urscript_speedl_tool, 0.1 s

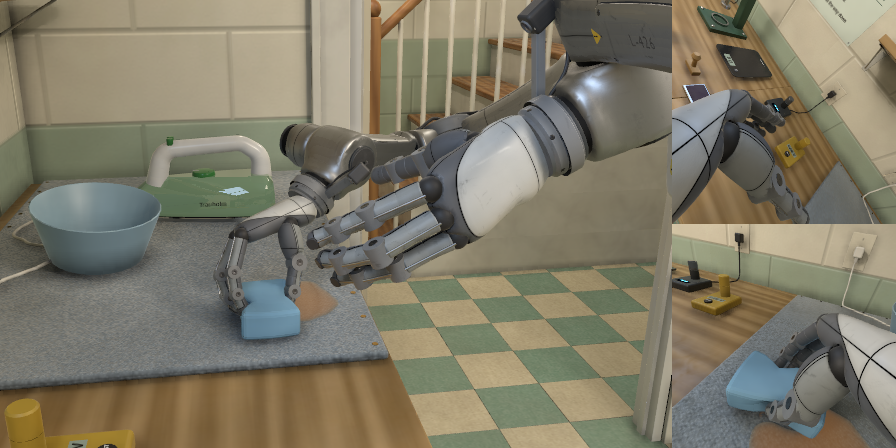R -95 384 819, -2 87 -49, -96 -16 -25, 41, tips 13 19 135, 25 76 136, 6 76 136, -11 81 132. L 17 172 557, -82 36 45, 37 -28 89, 104, tips 9 10 133, 25 -112 135, 6 -113 135, -11 -113 131. Camera 409, 0 32 95, 100 0 0

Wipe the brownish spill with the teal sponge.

speedl(in_tool([-0.177, -0.025, -0.093, 0.00, 0.00, 0.00]), a=5) # right
rq_move(191) # right
set_thumb([0.000, 0.000, 0.000]) # right
set_index([0.000, 0.000, 0.000]) # right
set_middle([0.000, 0.000, 0.000]) # right
set_ring([0.000, 0.000, 0.000]) # right
speedl(in_tool([0.000, 0.005, 0.007, 0.00, 0.00, 0.00]), a=5) # left
rq_move(0) # left
set_thumb([0.000, 0.000, 0.000]) # left
set_index([0.000, 0.000, 0.000]) # left
set_middle([0.000, 0.000, 0.000]) # left
set_ring([0.000, 0.000, 0.000]) # left
